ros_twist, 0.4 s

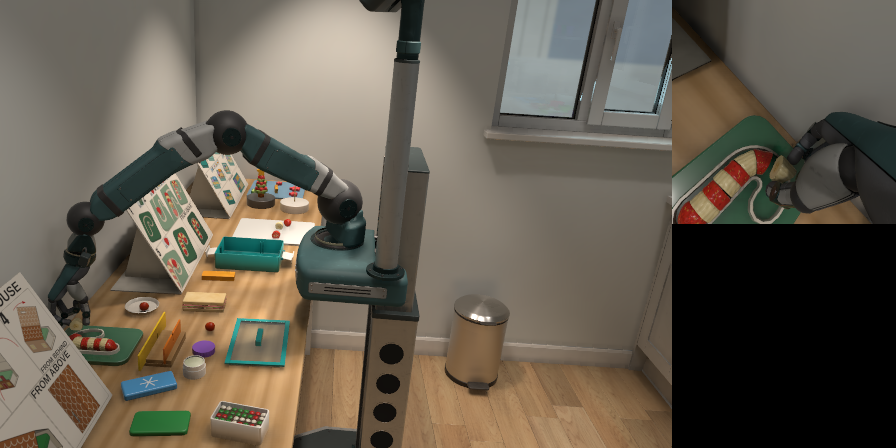R 610 285 919, -42 0 -91, 90 16 -42, 2, tips 16 43 124, 16 77 108, 6 44 75. Base. Camera 31 1397 1621, 2 -93 -36, -100 -5 6

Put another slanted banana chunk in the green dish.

twist: {linear: {x: 0.006, y: 0.003, z: -0.035}, angular: {x: 0.01, y: -0.04, z: 0.01}}
gripper: {position: 0.000}
thumb: {thumb_x: 0.000, thumb_y: 0.000, thumb_z: 0.000}
index: {index_x: 0.000, index_y: 0.000, index_z: 0.000}
middle: {middle_x: 0.000, middle_y: 0.000, middle_z: 0.000}
cmd_vel: {linear: {x: 0.000, y: 0.000}, angular: {z: 0.000}}
